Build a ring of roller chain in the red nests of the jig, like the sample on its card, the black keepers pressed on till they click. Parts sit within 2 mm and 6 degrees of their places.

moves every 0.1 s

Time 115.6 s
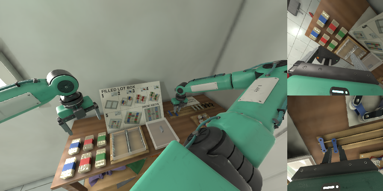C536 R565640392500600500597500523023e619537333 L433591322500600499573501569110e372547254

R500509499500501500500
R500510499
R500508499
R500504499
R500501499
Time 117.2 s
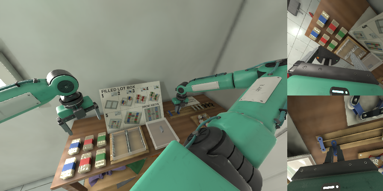C536 R566637391500600500597500524012e620535331 L433591322500600499573501569110e372547253

R528474480500489501500e510475470
R543488471500483501500e510471463
R552496465500480500500e509472460
R555498464500479499500e509478459
R554499464500479499500
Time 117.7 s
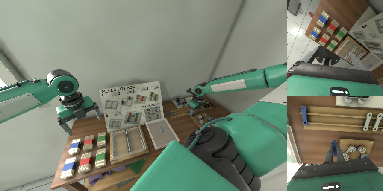C536 R590632376500600500584500554012e625521312 L433591322500600499573501569110e372547254

R551499466500479500500
R542500471500483500500
R532501478500487499500
R519502487499492499500
R510502494
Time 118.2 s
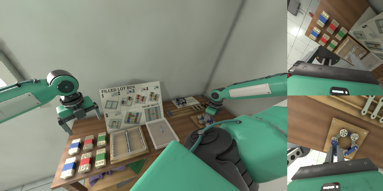C536 R607633365500600500569500572012e627517296 L433591322500600499573501569110e372547254

R504502497500499500500
hold
hold
hold
hold
R499502499500500499500
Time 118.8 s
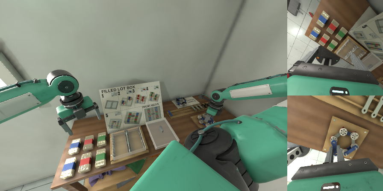C536 R608634364500600500569500573012e628517296 L433591322500600499573501569110e372547254

R499505499
R500506499
R501506499
R500507498
R500507498
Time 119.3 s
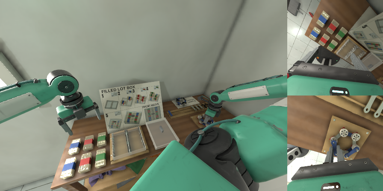C536 R608637364500600500569500572012e628519298 L433591322500600499573501569110e372547254

R500505499
R500503499
R500501499
hold
hold
R500500499500500500511
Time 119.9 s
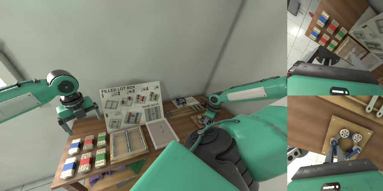C536 R608639364500600500569500572012e628519300 L433591322500600499573501569110e372547254

hold
hold
hold
hold
hold
R500491499
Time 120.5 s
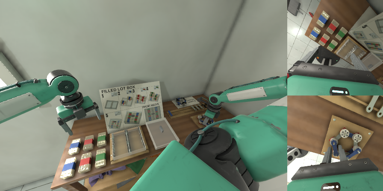C536 R607639364500600500569500572023e628519300 L433591322500600499573501569110e372547254

R499484499
R497481500500501500500
R492484502500502500500
R478490510500507500500
R463496518500512500500
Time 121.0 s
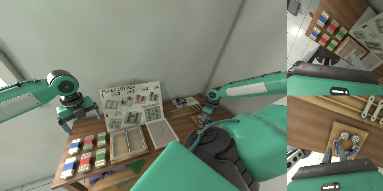C536 R601632367501600500574500567023e626517299 L433591322500600499573501569110e372547254

R450499525500515500500
R443500528500516500500
R440499528500517501500e493523543
R441499528501518501500e493529542
R443500528501518501500
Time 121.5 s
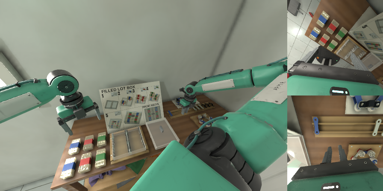C536 R572633382500600499591500542023e623525320 L433591322500600499573501569110e372547254

R446502527501517500500
R455506522501514500500
R466511516500510500500
R480512509500506501500
R490512503501503501500
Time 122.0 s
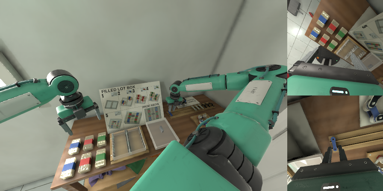C536 R554638391500600499597500524023e618542336 L433591322500600499573501569110e372547253

R497507500
R499503499
R500500499500500500500
R500500499
hold
hold
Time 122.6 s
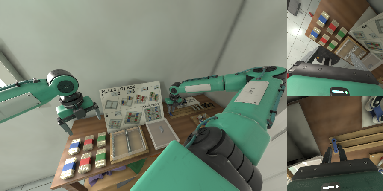C536 R553640392500600500597500523023e618543337 L433591322500600499573501569110e372547253

R500502499
R500505499
R500508499
R500510499
R500508499
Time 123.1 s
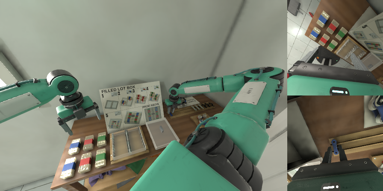C536 R553643392500600499597500523023e617545338 L433591322500600499573501569110e372547254

R500505499
hold
hold
R500499499500499500477
hold
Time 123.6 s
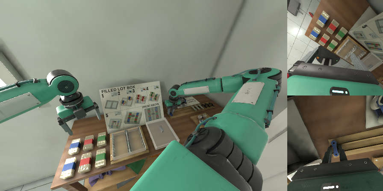C536 R553645392500600499597500524017e617545339 L433591322500600499573501569110e372547254

hold
hold
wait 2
R499491498
R501482498
R507471498501495500500
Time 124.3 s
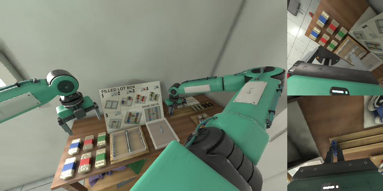C536 R553641391500600499597500525012e617544338 L433591322500600499573501569110e372547253

R516466496500488500500
R531475492500476500500
R546488489500464500500e510474472
R555496488500457500500
R557498488500455500500
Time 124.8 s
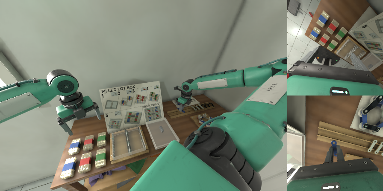C536 R574632388499600500569501573012e622530325 L433591322500600499573501569110e372547254

R558499488500454500500
R557499487500454500500
R557499487501454499500
R554499488501456499500
R546499490500463499500
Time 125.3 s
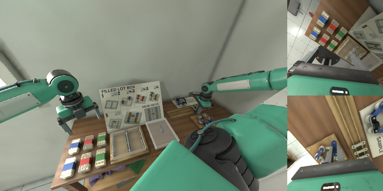C536 R603632382499600500495500600012e627525309 L433591322500600499573501569110e372547254

R535500492500471499500
R521502494500482500500
R511503497500491500500
R503502498
hold
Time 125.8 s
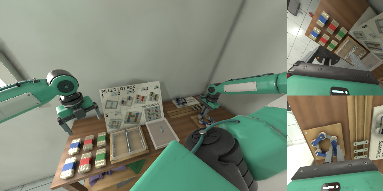C536 R611634380499600500472500596012e629526304 L433591322500600499573501569110e372547254

R500500499
R500499499
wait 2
R500501499500500499500
R500504499
R499506499
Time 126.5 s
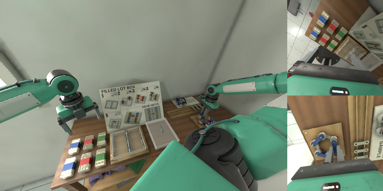C536 R611635380500600499472501596012e629526306 L433591322500600499573501569110e372547254

R500506499
R500506498
R500507498
R500506499
R500503499
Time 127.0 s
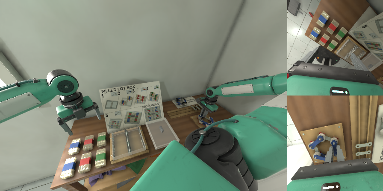C536 R611639380500600499473501596012e629528307 L433591322500600499573501569110e372547254

R500501499
hold
hold
R500499499500500499511
hold
hold
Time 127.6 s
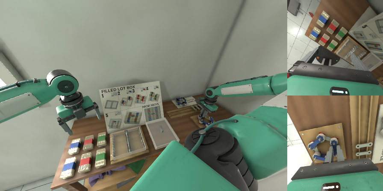C536 R611639380501600499473501596012e629528308 L433591322500600499573501569110e372547254

hold
hold
hold
hold
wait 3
R500491499
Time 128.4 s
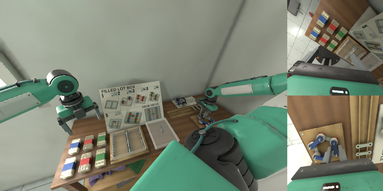C536 R611639380501600499473501596023e629528308 L433591322500600499573501569110e372547254

R500484499
R500481500501503500500
R499484503500507500500
R498491510500519501500
R497497518500532501500
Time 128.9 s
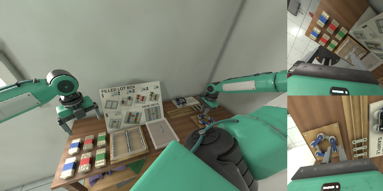C536 R611632383501600500485501599023e628525307 L433591322500600499573501569110e372547254

R498499524500541500500
R497499526500545500500
R496499526501546500500
R496499526501546500500
R496499526501546500500
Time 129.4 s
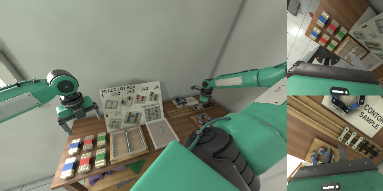C536 R609633396500600500560500580023e625528318 L433591322500600499573501569110e372547254

R497500525500544500500
R497505521500538500500
R498511516501529500500
R499513510501518500500
R499512505501509500500
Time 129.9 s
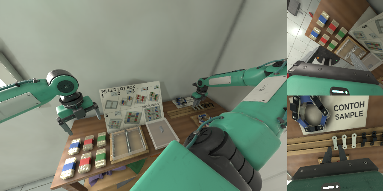C536 R608637406500600499595500531023e621533327 L433591322500600499573501569110e372547253

R500508501
R500503499
R500500498
hold
hold
